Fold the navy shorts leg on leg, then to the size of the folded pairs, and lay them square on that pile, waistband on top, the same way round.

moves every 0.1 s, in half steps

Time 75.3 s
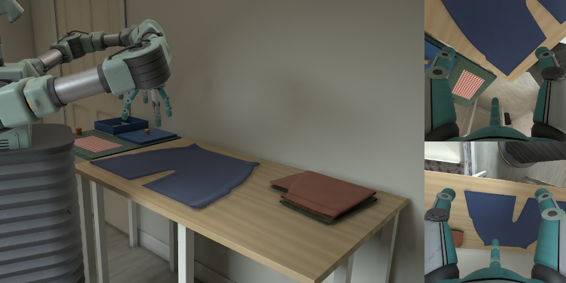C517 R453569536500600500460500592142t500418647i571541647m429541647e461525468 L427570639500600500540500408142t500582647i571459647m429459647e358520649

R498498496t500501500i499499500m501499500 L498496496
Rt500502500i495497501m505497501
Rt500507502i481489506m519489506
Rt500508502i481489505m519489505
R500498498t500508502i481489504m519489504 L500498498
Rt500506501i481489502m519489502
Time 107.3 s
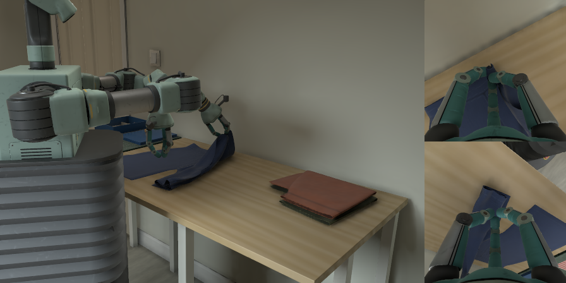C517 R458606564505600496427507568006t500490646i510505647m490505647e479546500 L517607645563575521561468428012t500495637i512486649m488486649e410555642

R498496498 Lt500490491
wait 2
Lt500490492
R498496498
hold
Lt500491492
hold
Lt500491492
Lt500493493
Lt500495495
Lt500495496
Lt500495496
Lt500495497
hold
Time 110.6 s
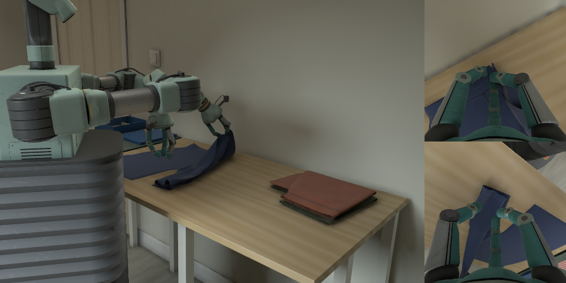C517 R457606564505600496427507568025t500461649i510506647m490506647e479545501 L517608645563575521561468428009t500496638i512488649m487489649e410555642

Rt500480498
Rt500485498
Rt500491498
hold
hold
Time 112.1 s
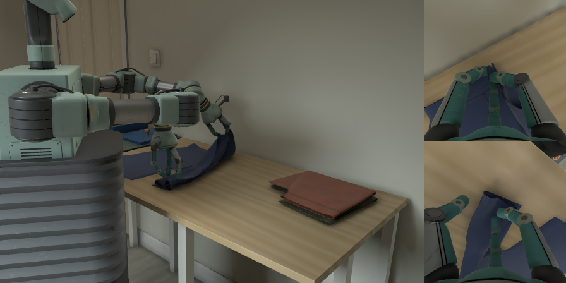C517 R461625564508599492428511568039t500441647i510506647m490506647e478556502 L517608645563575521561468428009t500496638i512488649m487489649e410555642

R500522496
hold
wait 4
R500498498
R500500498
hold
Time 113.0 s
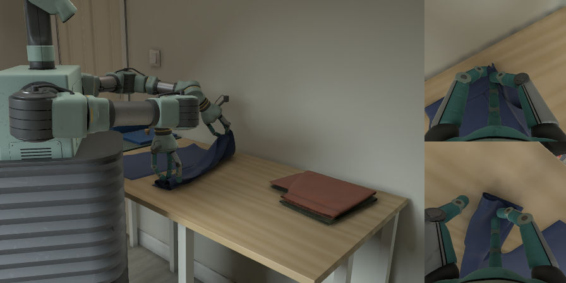C517 R462627563508599492428511568039t500441647i510506647m490506647e478558502 L517608646563575521561468428009t500496638i512488649m487489649e410555642

R498502498
hold
R498500496
R498500496
hold
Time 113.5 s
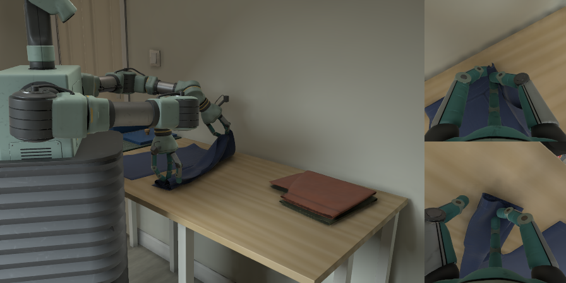C517 R461628563508599492428511568039t500441647i510506647m490506647e478558502 L517608646563575521561468428009t500496638i512488649m487489649e410555642

R500500498
R500500498
hold
R498500496
R498500496
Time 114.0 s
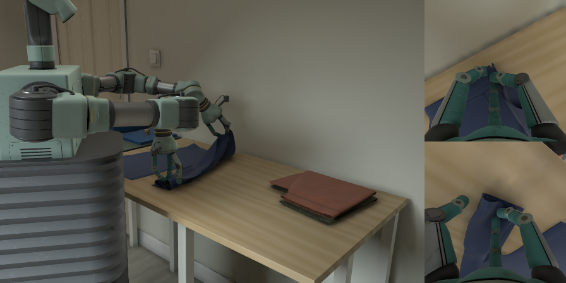C517 R462629563508599492428511568039t500441647i510506647m490506647e478559502 L517608646563575521561468428009t500496638i512488649m487489649e410555642

hold
R500500498
R500500498
hold
R498500496
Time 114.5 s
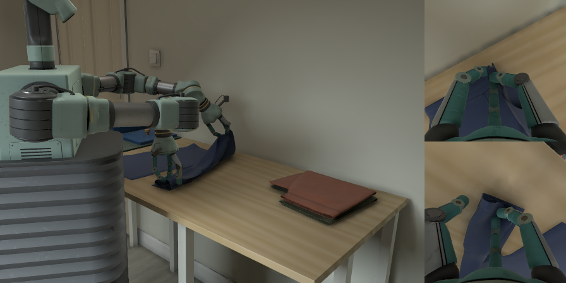C517 R462629563508599492428511568039t500441647i510506647m490506647e478559502 L517608646563575521561468428009t500496638i512488649m487489649e410555642

hold
hold
hold
R498500498500500498500
R498504498498500498500
R498506498498500496500
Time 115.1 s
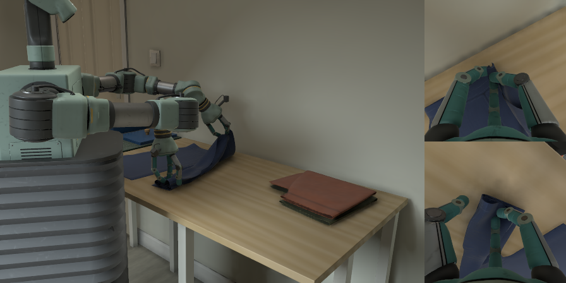C517 R462630563509599491428512568039t500441647i510506647m490506647e478559502 L517608645563575521561468428009t500496638i512488649m487489649e410555642

R498508498498500496500
R498508498498498496500
R498506498
R498504498
R498500498500500498500
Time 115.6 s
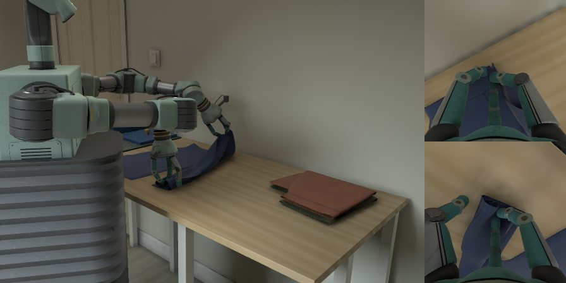C517 R462632563510599490427514567039t500441647i510506647m490506647e477560503 L517608646563575521561468428009t500496638i512488649m487489649e410555642

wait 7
R500500496
hold
hold
R498498498i501500500
hold
Rt500523500
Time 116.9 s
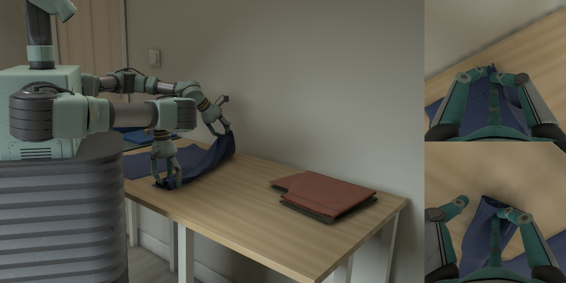C517 R462632563511599490428515567039t500441647i510506646m491506647e477560504 L517608646563575521561468428009t500496638i512488649m487489649e410555642

Rt500522501
Rt500521501
Rt500518500
Rt500518499
Rt500513499
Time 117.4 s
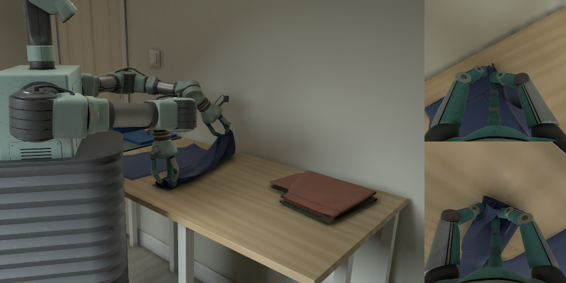C517 R462632563511599490428515567018t500472648i510506646m491506647e477560504 L517608645563575521561468428009t500496638i512488649m487489649e410555642

hold
hold
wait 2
R500494496502500502500
R500492496504500504500
R501488494507500507500
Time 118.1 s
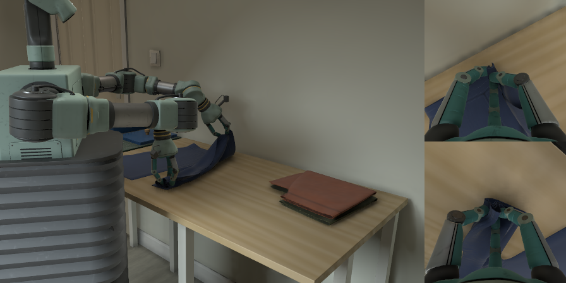C517 R462631563510599491427513568014t500478647i510506646m491506647e477560503 L517608646563575521561468428009t500496638i512488649m487489649e410555642

R501486494507500507500
R503484494507500507500
R502486496505500506500
hold
R498494498502500502500
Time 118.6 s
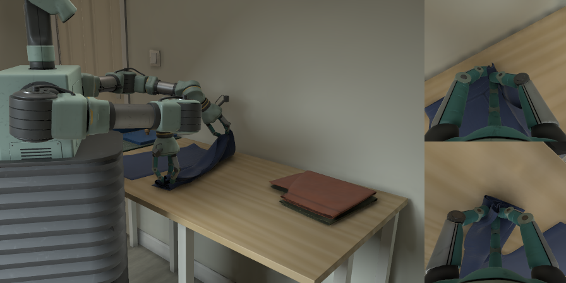C517 R462629563505600495427507568014t500478647i510506646m490506647e480560499 L517608645563575521561468428009t500496638i512488649m487489649e410555642

hold
hold
hold
Rt500506500i496498500m504497500
hold
Rt500506500i496497500m504497500
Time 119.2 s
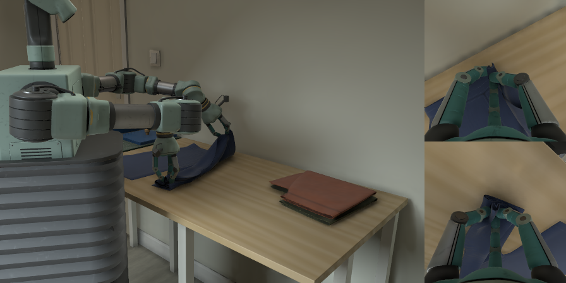C517 R462629563505600495427507568007t500483647i508505647m493504647e480560499 L517608646563575521561468428009t500496638i512488649m487489649e410555642

Rt500506500i496497500m505497500
Rt500506500i495497500m505497500
Rt500507499i495497499m506497499
Rt500508499i494496499
Rt500509496i491494495m511494494
Rt500520488i477486482m525485481
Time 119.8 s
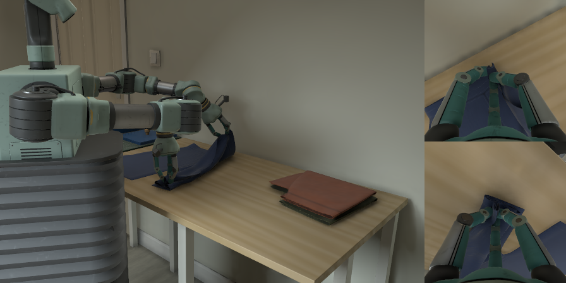C517 R462629563505600495427507568001t500487648i505503648m494503649e480560499 L517608646563575521561468428009t500496638i512488649m487489649e410555642

Rt500531479i465479467m536478466
Rt500533477i463478462m539477461
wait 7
R498490496 L498494498
R496480496 L498494498500500498500
R494472497500500502500 L496494500
R492468497 L496494500
R492464497502500502500 L494494501500500498500
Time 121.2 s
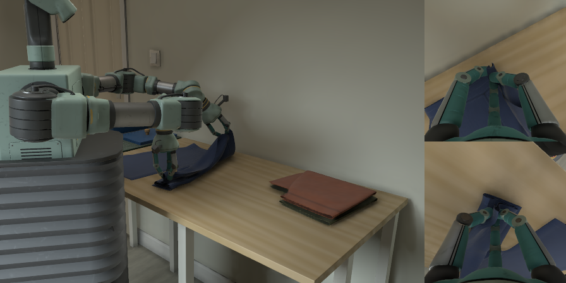C517 R461625563504600495427506568000t500488648i504503648m495503649e480558499 L517607646564574520561467428009t500496638i513488649m487489649e409555642

R492460497
R492458497502502502500 L494494501500500496500
R490458497 L494492501
R490454497502500502500 L494492503500500496500
R488452497502500502500 L496490500
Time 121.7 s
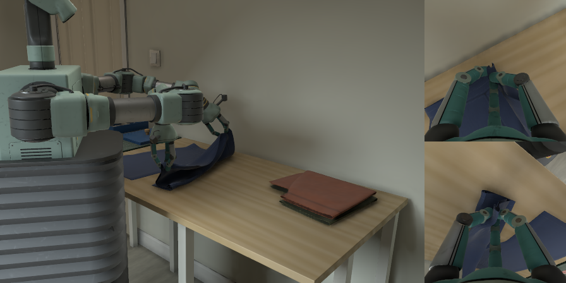C517 R460617563503600497427504569000t500488648i504503648m495503649e481553498 L516607647565573520560466428009t500496638i513488649m487489649e408555642

R486450497 L494492501500502496500
R486450499500500502500 L494492501
R484448502 L494492503500500496500
R484448504500500502500 L494492501500500496500
R482448504 L494492501
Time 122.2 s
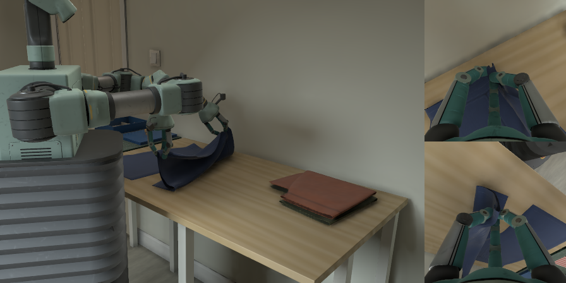C517 R457606563502600497427503568000t500488648i504503648m495503649e481546499 L515606647567571519559464428009t500496638i513488649m487489649e406555643

R482448504502500502500 L494492501502502496500
R482448504 L494492501
R482448504 L494492501500500496500
R482450504 L494492501
R480452504 L494492503500500496500
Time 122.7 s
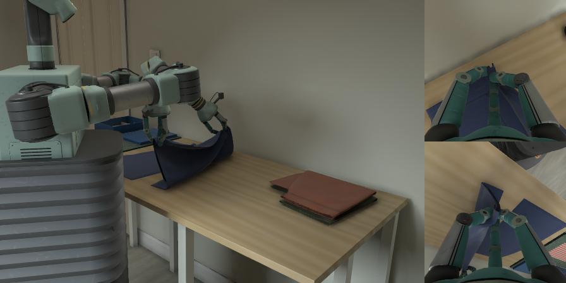C517 R453595565501600498427502568000t500488648i504503648m495503649e479539500 L514605648569570519558462428009t500496638i513488649m487489649e404555643

R481456506502500502500
R481458506 L494494501
R483460506 L494494501500500498500
R483460506 L494492501500500496500
R484464506
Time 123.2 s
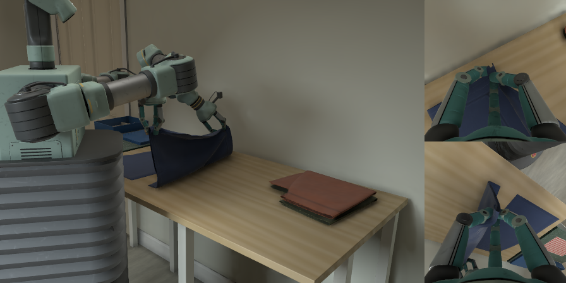C517 R450586567500600499427501569000t500488648i504503648m495503649e476533502 L514604649571568519557461428009t500496639i512488649m487489649e402555644

R484468506 L496494500
R486472503 L498494498500502498500
R488474503 L498494498
R492482501 L498494498
R494490499502500502500
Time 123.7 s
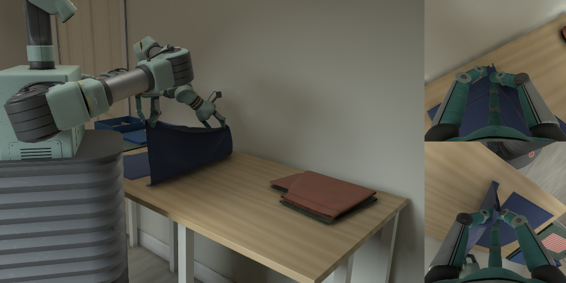C517 R447580568500600499427501569000t500488648i504503648m495503649e474529504 L513604649572568518556460427009t500496639i512488649m487489649e401555644

hold
hold
hold
hold
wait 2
R500496496 L500496496 B500501500
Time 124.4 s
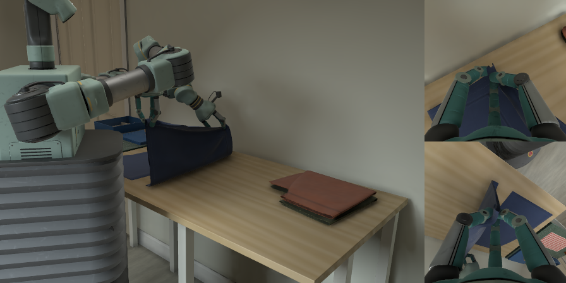C517 R447580568499600500427500568000t500488648i504503648m495503649e474529504 L513604649572567518556460427009t500496639i512488649m487489649e401555644

R501496494 L501496494 B499502500
R503496494 L505496491 B498502500
R505498491 L505496491 B498503501
R505498489 L507496489 B498503501
R509498487 L509496487 B497504501
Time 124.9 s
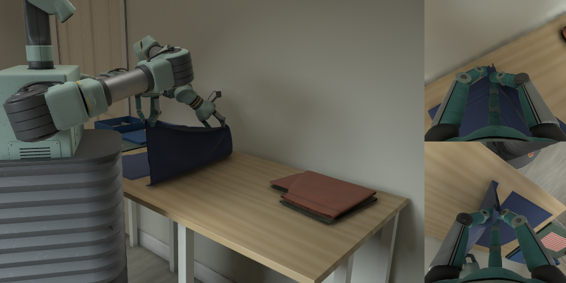C517 R447580569499600500427500568000t500488648i504503648m495503649e474529504 L513604649572567518556460427009t500496639i513488649m487489649e401556645

R509498487 L511498487 B496505501
R511496485 L512496485 B496506501
R511496485500502498500 L512496483 B496506501
R512496483 L516496480 B495507501
R516498480 L518496478 B495508502
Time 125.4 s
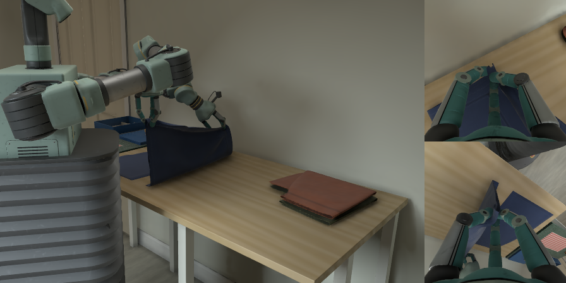C517 R447580569500600500427500569000t500488648i504503648m495503649e473529504 L513604649572568518556460428009t500496639i513488649m487489649e401556647

R516498478 L518496478 B494508502
R518498478 L520496478500502498500 B494508502
R518496476 L522496476 B493509502
R520496476 L523494473 B493510502
R522496476500502500500e514506480 L523496473 B493511502
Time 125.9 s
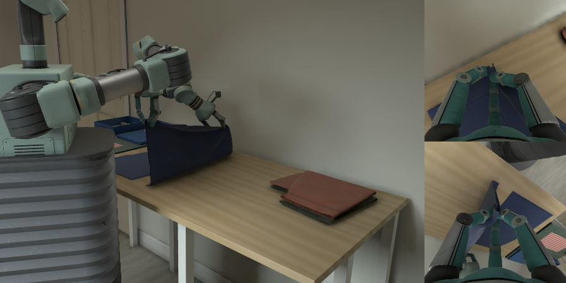C517 R447580568500600500427500568000t500488648i504503648m495503649e472529503 L513604649572567518556459428009t500496639i512488649m487489649e401557649

R522498476e516510478 L525496471 B493511502
R523498473 L527496471 B492511502
R523498471 L529496469502502500500 B492512502
R525496469500502500500 L529496469 B492513503
R525496469 L529496469500502500500 B491513503
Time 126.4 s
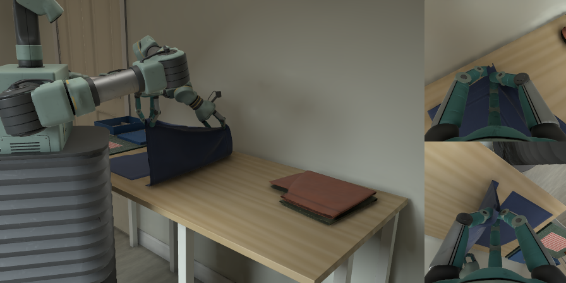C517 R447580569500600500427500569000t500488648i504503648m495503649e471530503 L513603650572567518556460427009t500496639i513488649m487489649e401557652

R527498471 L531498469 B490513503
R527498467 L531496465 B490513502
R529496467 L532494462 B491514503
R531496467500502500500 L533496464502502500500 B491514503
R531498467 L535496464 B490514503
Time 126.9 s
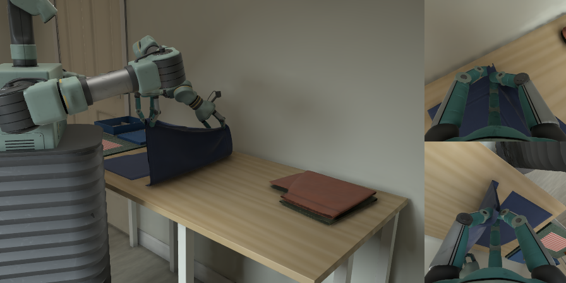C517 R447580569500600500427500568000t500488648i504503648m495503649e468530502 L513604650572567518556460428009t500496639i513488649m487489649e402558654

R531498467 L535498464 B490514503
R529498465 L534496462500502500500 B490515503
R531496465500502500500 L534496462 B490515503
R531496467 L536496462e547498471 B489515503
R533496464 L536496462e543494471 B489515503
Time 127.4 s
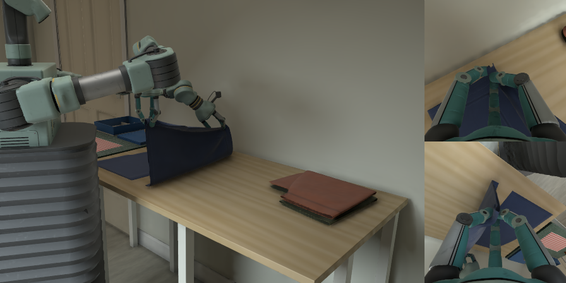C517 R447580569499600500427500569000t500488648i504503648m495503649e465530501 L513604649572568518556460428009t500496639i513488649m487489649e402558656

R532496462 L536494460500502498500e547500469 B489515503
R532498462500502498500 L536496460 B490515503
R533496464 L536496462 B490515503
R533498466 L536498462502502500500 B490515503
R531498467500502500500 L536496462 B489515503
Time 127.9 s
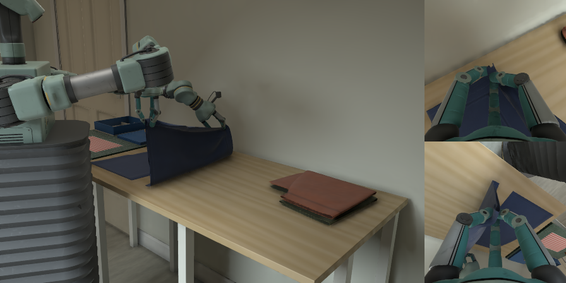C517 R447580568500600500427500568000t500488648i504503648m495503649e460529500 L513604649572567518556460427009t500496639i513488649m487489649e402558656

R531496465 L536494460 B489515503
R529496465500502500500 L534494462 B489515503
R531496465 L534496462500502500500 B490515503
R531498467 L534496462 B490515503
R531498467500502500500 L534496462 B490514503
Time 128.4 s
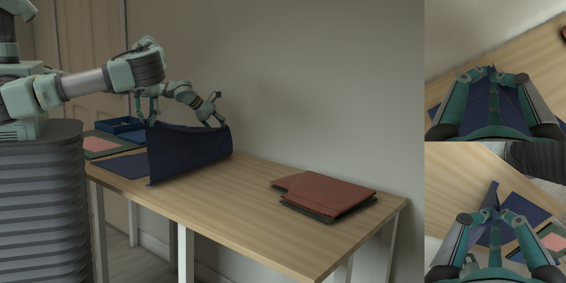C517 R446580568500600500427500568000t500488648i504503648m495503649e455529499 L513604649572567518556460427009t500496639i513488649m487489649e402558655

R531498467 L533496464 B490514503
R529496465 L531496465 B491514503
R527496467 L531496465500502498500 B491514503
R527496471500502500500 L531496467 B491513503
R527498471 L531496469 B491512502
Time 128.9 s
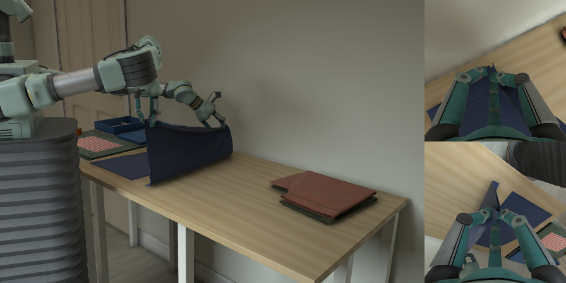C517 R446580568500600500427500569000t500488648i504503648m495503649e449529498 L513604649572567517556459428009t500496639i513488649m487489649e401558654

R525498469 L529496469 B491512502
R525498469 L527496467502502500500 B492512502
R523496471 L525496469 B492511503
R522496476500502500500 L523496471 B493511502
R522498476 L523496473 B493510502
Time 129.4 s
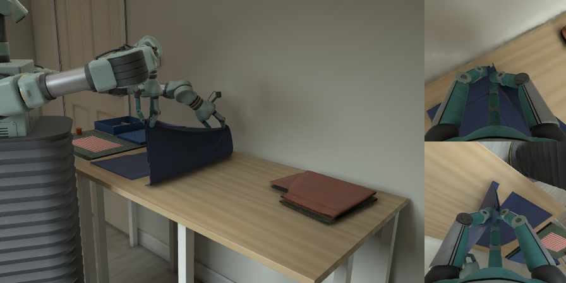C517 R447580568500600500427500569000t500488648i504503648m495503649e444529498 L513604649572567518556460427009t500496639i513488649m487489649e401558650

R520496476 L521496474 B493510502
R520498478 L522496476 B493509502
R516496478 L518496476 B494509502
R514498480 L516496478500502500500 B495508502
R514498482500502498500 L516498480 B495508502
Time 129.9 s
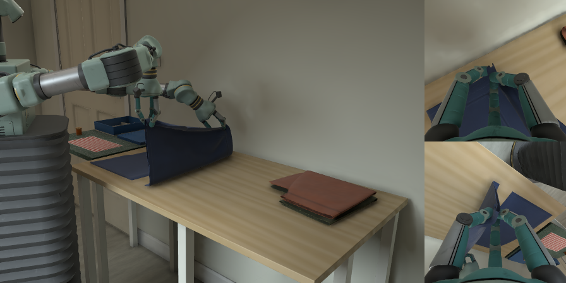C517 R447580568500600500427500568000t500488648i504503648m495503649e440528498 L513603649572567518556460427009t500496639i513488649m487489649e401558646

R514498484 L514498482 B495507501
R512496485 L512496483 B495506501
R511496485 L509494485 B496505501
R509496487 L507494485 B497505501
R507498489 L505496487 B497505501
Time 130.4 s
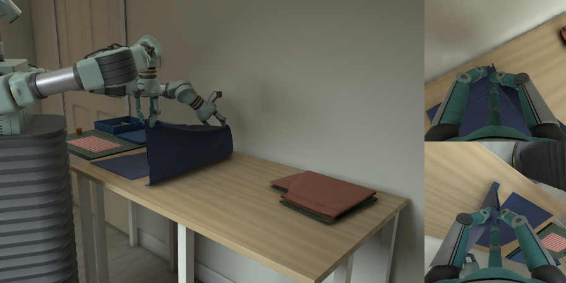C517 R447580567500600500427500569000t500488648i504503648m495503649e437528498 L514603648572567518556460427009t500496639i513488649m487489649e401559641

R505498493 L503498492 B497504501
R503498494 L501498492 B498503501
R501496494
L497496494 B499501500
hold
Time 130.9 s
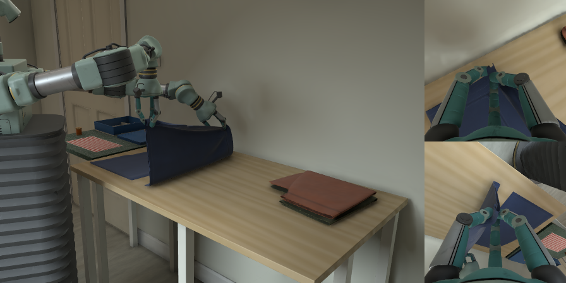C517 R447580567500600500427500569000t500488648i504503648m495503649e436528498 L514604648572567518556460428009t500496639i513488649m487489649e401559638

hold
L492494497
hold
hold
hold
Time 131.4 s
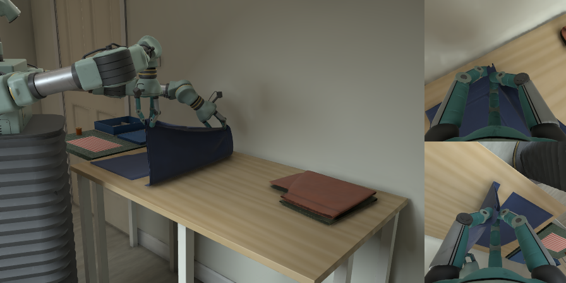C517 R447580567500600500427500569000t500488648i504503648m495503649e436528498 L514604648572567518556460428009t500496639i513488649m487489649e401558638

L492496499
hold
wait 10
R492488505 L490492501
R487480509 L486486505
R481472514 L483482508498500500500
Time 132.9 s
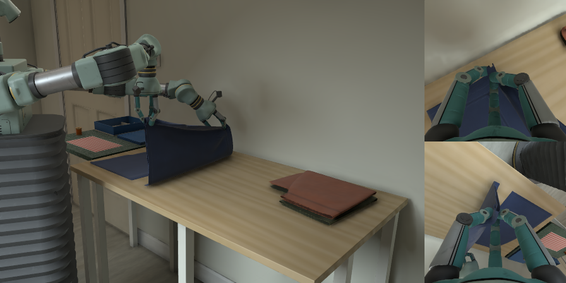C517 R446579568500600500427500568000t500488648i504503648m495503649e435527499 L514603649572567518556460427009t500496639i513488649m487489649e400558639

R478472516 L481480510
R478472516 L481482510496502498500
R476474519 L483484510
R476474519 L483486512
R474476521 L481486512498502500500
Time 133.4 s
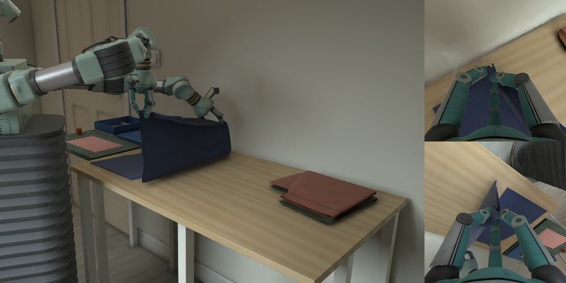C517 R441573573500600500427500568000t500488648i504503648m495503649e435524503 L511600651572567516555458428009t500496639i513488649m487489649e397557646

R474480519 L479486514496502500500
R470484521 L479488514
R468490523 L479492514
R468494525498500498500 L479496514498502500500
R468500525 L478500516496502500500
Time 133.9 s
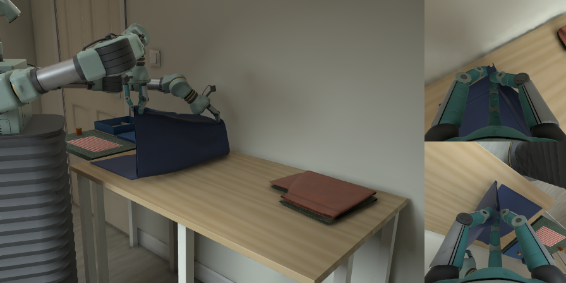C517 R435571578501600499427501568000t500488648i504503648m495503649e434522508 L507598655572568513554457428009t500496639i513488649m487489649e394556653

R466506526496500496500 L478504516
R464510526496500496500 L478508516496502500500
R464514526495500494500 L478510516496502500500
R465518528495500494500 L476514517494502503500
R465522528 L476514517
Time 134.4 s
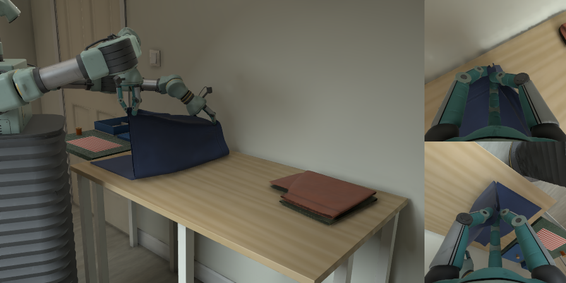C517 R428574584504600496427506568000t500488648i504503648m495503649e433522516 L503601659571569510554454429009t500496639i513488649m487489649e390558659

R463528530498500496500 L476516517496502502500
R463532530498500496500 L478516516496502502500
R463538530495500494500 L478518516494502503500
R461544530495500494500 L477520514494502503500
R461548530495500494500 L476522517494502503500
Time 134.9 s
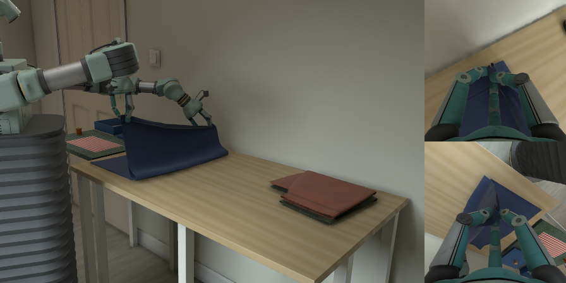C517 R420583592508599493428511568000t500488648i504503648m495503649e432526526 L498606663570571506554453430009t500496639i513488649m487489649e386560664

R461550530 L476522517494502503500
R463554530496500496500 L476520517494502503500
R463554530496500496500 L477522514496502502500
R463554530495500494500 L477522514496502502500
R463552530497500494500 L477522514496502502500
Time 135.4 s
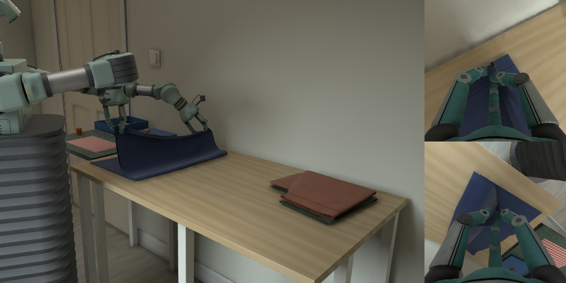C517 R412596599511599489428515568000t500488648i504503648m495503649e430533538 L494612667569573502554451431009t500496639i513488649m487489649e383563667

R463548528 L478518516494502503500
R463546528498500496500 L477518514494502505500
R465544528 L477518514494502505500
R463542528 L479516514
R465540528 L479516514496502502500
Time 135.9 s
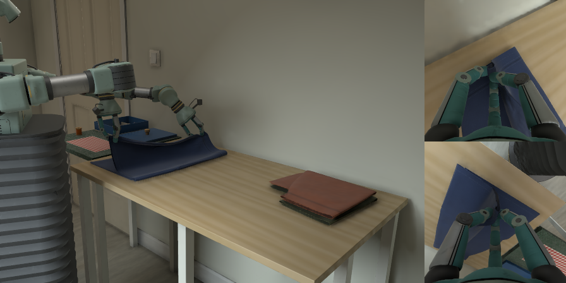C517 R405606606513598488428518567000t500488648i504503648m495503649e426540549 L489617671567574498554450432009t500496639i513488649m487489649e379566670

R464540526 L479516514496502502500
R466538526 L479516514496502502500
R466536526 L479514512496500502500
R468534523 L481512512496500502500
R470534523 L483512510496502502500
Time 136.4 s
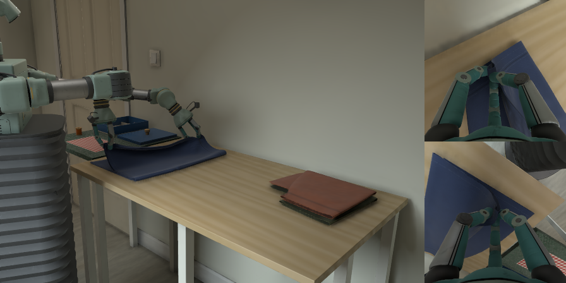C517 R398615612513598488428518567000t500488648i504503648m495503649e422547557 L485621675565576495554449433009t500496639i513488649m487489649e377568673

R472532521 L483512512496502504500
R474530519 L483512510496502504500
R476528517 L483510510496502502500
R476526517 L485508508496502502500
R477522514 L485506510
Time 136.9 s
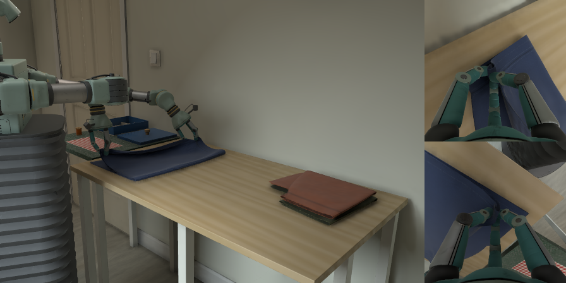C517 R392622617513598488428518567000t500488648i504503648m495503649e417553562 L482624677563577492555448434009t500496639i513488649m487489649e375570673

R479520512502500502500 L487504507498500502500
R481518510 L487504507498500502500
R483518510 L488504505
R485516510 L488504505
R485516508 L488504503498500502500
